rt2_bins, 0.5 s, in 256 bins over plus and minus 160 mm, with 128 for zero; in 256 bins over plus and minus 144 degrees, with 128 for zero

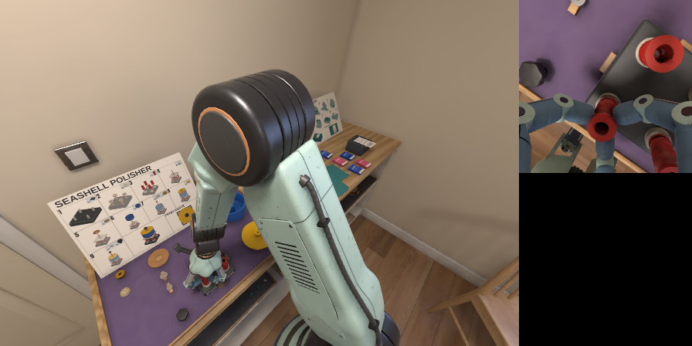R 347 114 917, 5 20 -98, 10 -98 -19, 20, tips 0 -20 132, 15 8 132, -15 8 132. Base. Camera 34 154 1571, 58 -50 -64, -65 -76 0

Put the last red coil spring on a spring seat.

0 128 128 129 128 128 128 210 128 123 129 135 132 131 121 132 131 128 128 128
